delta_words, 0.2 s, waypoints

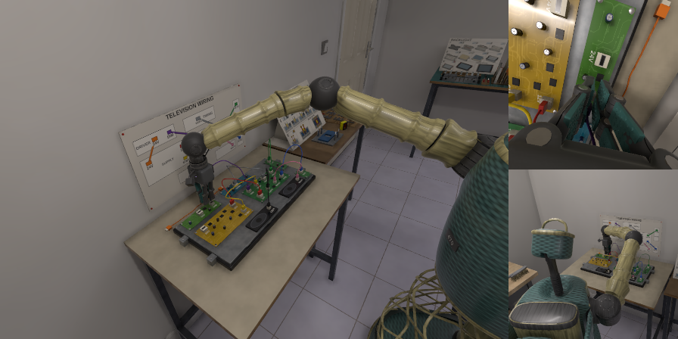R -227 632 773, 1 100 0, -79 1 61, 8. Base. Camera 718, -4 55 83, 100 7 0

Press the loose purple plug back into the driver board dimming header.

R left 6 near 7 close 1 B500500500
